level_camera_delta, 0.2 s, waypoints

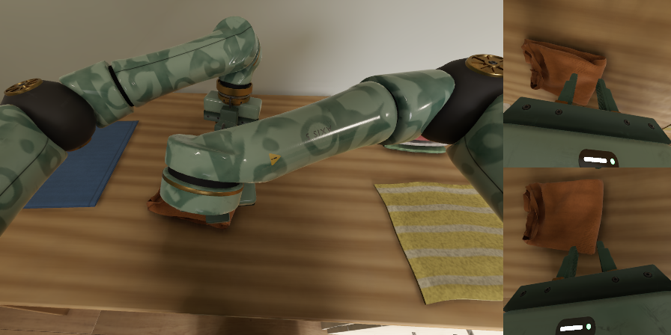R -58 351 212, -7 92 39, 99 2 12, 36. L -50 350 356, -12 98 -18, 98 9 -16, 36. Base. Head 3 50. Camera 1250, 0 77 64, 100 0 0

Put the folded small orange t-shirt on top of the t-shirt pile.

R504505502498516507500 L506505497499500499500 B500500500 E500500
